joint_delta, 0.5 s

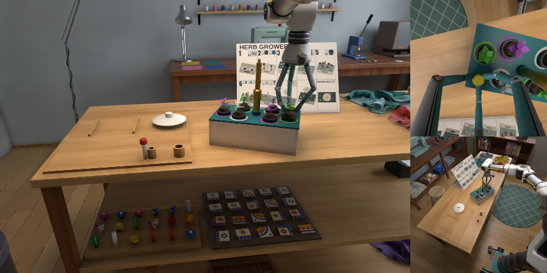R joints 62 61 -73 55 83 -76 -55, 547 -670 106, 0 0 -100, 67 74 0, 22, tips 0 -18 197, 15 9 197, -15 9 198. Torso joints 506. Base. Camera -301 -303 408, 91 -9 -41, -11 -99 -2

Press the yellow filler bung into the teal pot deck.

R489474499453502515476507t500530488i464479482m537478481 B500500500
